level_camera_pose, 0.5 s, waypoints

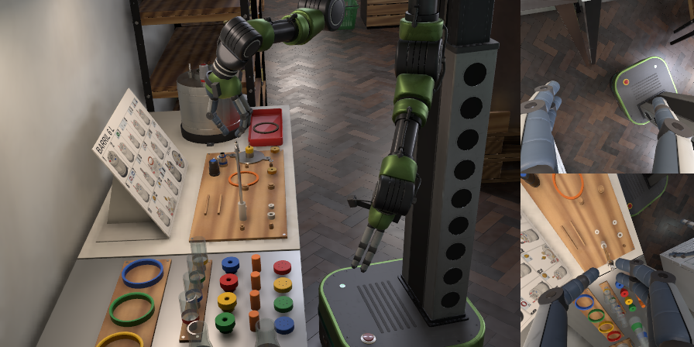R -106 605 1376, 11 99 -5, 92 -12 -37, 23, tips 0 -20 145, 12 20 146, -12 19 146. L 207 857 1217, -26 94 23, 36 -12 93, 126, tips 0 75 145, 12 -74 147, -12 -74 147. Base. Camera 868, -3 47 88, 100 6 0
R473651594511599495592488463023t500500500i500500500m500500500 L552714554474594523536488593126t500500500i500500500m500500500 B500500500

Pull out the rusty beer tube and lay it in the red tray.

R474641623510599496587489452023t500500501i500500501m500500501
